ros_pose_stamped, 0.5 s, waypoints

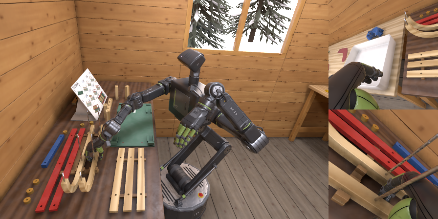R 663 20 28, -1 -1 -100, 92 -39 -1, 32, tips 15 24 124, 23 70 125, 6 71 125, -10 40 66, -21 39 60. L 361 401 337, 1 0 -100, -99 -17 -1, 96, tips 15 12 123, 21 -106 124, 4 -106 125, -13 -107 122, -28 -104 102. Base. Camera 814 908 831, -48 -73 -48, -86 51 7
right_pose: {position: {x: 0.6631, y: 0.0204, z: 0.0282}, orientation: {x: -0.832, y: -0.554, z: 0.005, w: 0.000}}
right_gripper: {position: 0.0317}
right_thumb: {thumb_x: 0.0151, thumb_y: 0.0236, thumb_z: 0.1244}
right_index: {index_x: 0.0235, index_y: 0.0701, index_z: 0.1253}
right_middle: {middle_x: 0.0060, middle_y: 0.0706, middle_z: 0.1252}
right_ring: {ring_x: -0.0097, ring_y: 0.0402, ring_z: 0.0664}
right_little: {little_x: -0.0215, little_y: 0.0393, little_z: 0.0597}
left_pose: {position: {x: 0.3611, y: 0.4008, z: 0.3369}, orientation: {x: -0.765, y: 0.644, z: -0.004, w: 0.003}}
left_gripper: {position: 0.0960}
left_thumb: {thumb_x: 0.0151, thumb_y: 0.0120, thumb_z: 0.1231}
left_index: {index_x: 0.0211, index_y: -0.1056, index_z: 0.1242}
left_middle: {middle_x: 0.0040, middle_y: -0.1062, middle_z: 0.1253}
left_ring: {ring_x: -0.0125, ring_y: -0.1069, ring_z: 0.1215}
left_little: {little_x: -0.0281, little_y: -0.1044, little_z: 0.1022}
base: {forward: 0.0000, left: 0.0000, turn_left: 0.000}

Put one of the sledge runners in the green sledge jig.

right_pose: {position: {x: 0.6630, y: 0.0217, z: 0.0280}, orientation: {x: -0.832, y: -0.554, z: 0.004, w: 0.000}}
right_gripper: {position: 0.0210}
right_thumb: {thumb_x: 0.0151, thumb_y: 0.0296, thumb_z: 0.1244}
right_index: {index_x: 0.0235, index_y: 0.0651, index_z: 0.1252}
right_middle: {middle_x: 0.0060, middle_y: 0.0656, middle_z: 0.1252}
right_ring: {ring_x: -0.0097, ring_y: 0.0401, ring_z: 0.0660}
right_little: {little_x: -0.0213, little_y: 0.0394, little_z: 0.0596}
left_pose: {position: {x: 0.3611, y: 0.4007, z: 0.3370}, orientation: {x: -0.765, y: 0.644, z: -0.004, w: 0.003}}
